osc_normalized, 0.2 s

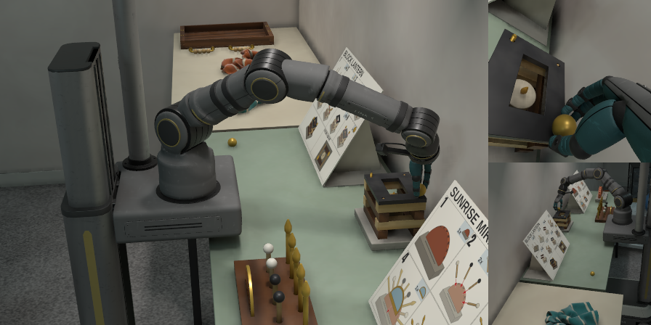R 569 -106 137, 0 0 -100, 50 87 0, 27, tips 12 19 104, 18 59 105, 3 59 105. Base. Camera 100 -1430 836, 6 91 -42, 100 -8 -3

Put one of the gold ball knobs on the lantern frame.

[0.000, 0.000, 0.000, 0.000, 0.000, 0.000, 0.10, 0.006, -0.023, 0.000, 0.000, 0.025, 0.000, 0.000, 0.022, 0.000, 0.000, 0.000, 0.000]
